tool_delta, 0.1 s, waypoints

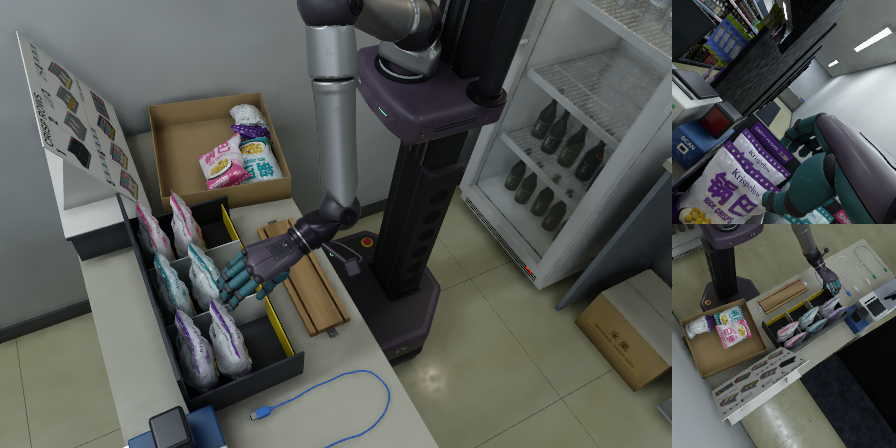R -97 831 490, -48 85 -23, -63 -52 -58, 60, tips 15 9 125, 21 84 125, 4 84 126, -13 85 121, -28 87 109. Base. Camera 1896, 6 77 63, 100 -8 0

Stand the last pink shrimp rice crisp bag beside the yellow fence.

R500500500500500500499t500500500i500500500m500500500r500500500l500500500 B500500500
